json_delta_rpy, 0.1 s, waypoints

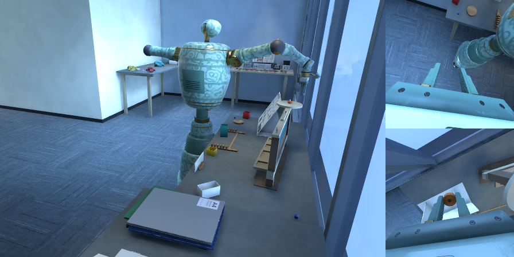R 186 -704 339, 0 0 -100, -100 2 0, 28. L 321 334 381, 7 -47 -88, -98 -17 2, 45. Base. Camera -1808 -906 744, 82 45 -35, 49 -87 2

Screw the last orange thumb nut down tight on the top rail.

{"right": {"position": {"x": 7.0, "y": -8.4, "z": 54.8}, "rotation": {"roll": 0.1, "pitch": 0.1, "yaw": 7.0}, "grip": 0.00}, "left": {"position": {"x": 0.4, "y": -0.2, "z": -0.1}, "rotation": {"roll": 0.0, "pitch": -0.4, "yaw": 0.0}}, "base": {"forward": -0.1, "left": 0.1, "turn_left": 0.0}}
